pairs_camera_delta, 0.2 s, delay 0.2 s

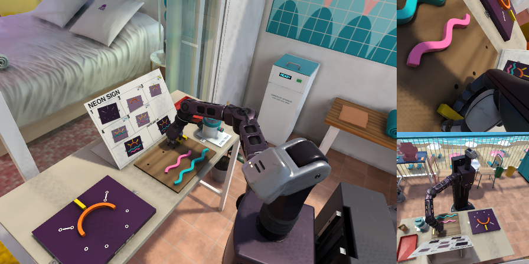R -110 45 1175, -9 50 86, -67 61 -42, 17, tips 18 11 105, 17 38 101, 3 42 103, -7 27 56, -16 28 53. Base. Camera 812, 8 -77 -64

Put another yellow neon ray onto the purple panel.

position x=+0 y=+1 z=+2 rotation rx=+0.1 ry=-0.1 rz=+0.0 grip=-9 thumb thumb_x=+1 thumb_y=+11 thumb_z=+0 index index_x=+0 index_y=-2 index_z=-2 middle middle_x=+0 middle_y=-2 middle_z=-2 ring ring_x=-1 ring_y=+0 ring_z=+1 little little_x=+1 little_y=+0 little_z=+0 | base forward=+0 left=+0 turn_left=+0.0
